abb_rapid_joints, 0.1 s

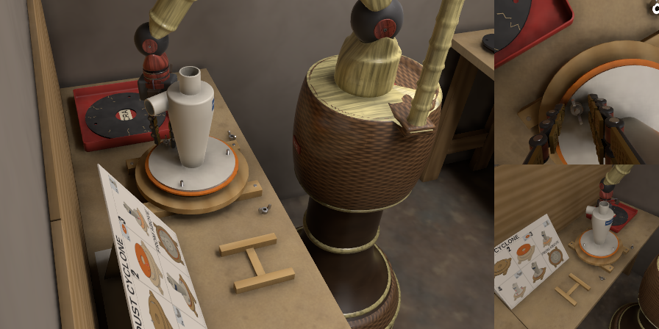R joints 5 22 37 89 8 36 -81, 570 -26 98, -5 9 -99, -93 36 8, 34. Torso joints 263. Camera 672 1126 992, -21 -73 -65, -97 24 5
MoveAbsJ [5.4,21.9,36.5,89.2,8.4,36.0,-81.0], vmax, fine, tool0;
g_MoveTo 34.3;
Set_torso [263.4];

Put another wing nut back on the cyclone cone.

MoveAbsJ [6.1,20.3,35.5,89.6,7.6,38.1,-81.4], vmax, fine, tool0;
